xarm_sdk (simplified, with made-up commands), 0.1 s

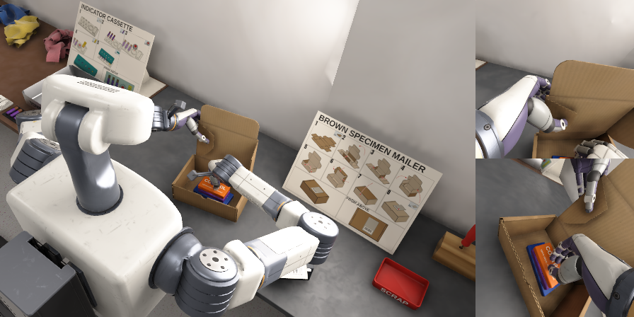R 512 78 62, 1 2 -100, 68 73 2, 8, tips 16 38 122, 21 61 124, 4 62 124, -12 65 122, -28 67 109. L 608 183 169, 32 -67 -67, -90 -44 1, 61, tips 16 -9 124, 21 -84 126, 4 -85 125, -12 -84 122, -27 -87 109. Base. Camera -203 -427 1134, 59 35 -73, 57 -82 6
right.set_servo_cartesian([511.7, 78.0, 61.5, 178.9, -0.2, 136.8])
right.set_gripper_position(75)
right.move_thumb(15.6, 37.7, 121.9)
right.move_index(20.7, 60.6, 123.7)
right.move_middle(4.2, 61.6, 124.0)
right.move_ring(-12.2, 65.3, 122.0)
right.move_little(-27.9, 66.9, 109.2)
left.set_servo_cartesian([608.4, 183.5, 169.1, 179.5, -47.9, -63.8])
left.set_gripper_position(540)
left.move_thumb(15.7, -8.7, 124.5)
left.move_index(20.6, -84.4, 125.5)
left.move_middle(4.3, -84.8, 125.5)
left.move_ring(-12.2, -84.4, 122.0)
left.move_little(-27.2, -87.0, 109.0)
base.move(0.0, 0.0, 0.0)

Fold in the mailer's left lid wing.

right.set_servo_cartesian([510.5, 74.4, 50.5, 179.9, 0.0, 136.6])
right.set_gripper_position(151)
right.move_thumb(15.6, 31.7, 123.9)
right.move_index(20.8, 63.2, 124.8)
right.move_middle(4.1, 63.4, 124.8)
right.move_little(-27.8, 66.8, 109.2)
left.set_servo_cartesian([579.3, 186.5, 167.1, 180.1, -47.7, -63.8])
left.set_gripper_position(515)
left.move_thumb(16.8, -11.1, 124.6)
left.move_index(20.6, -84.6, 125.5)
left.move_middle(4.4, -84.4, 124.8)
left.move_ring(-12.2, -84.6, 122.1)
left.move_little(-27.1, -87.1, 109.0)
base.move(0.1, -0.1, 0.0)
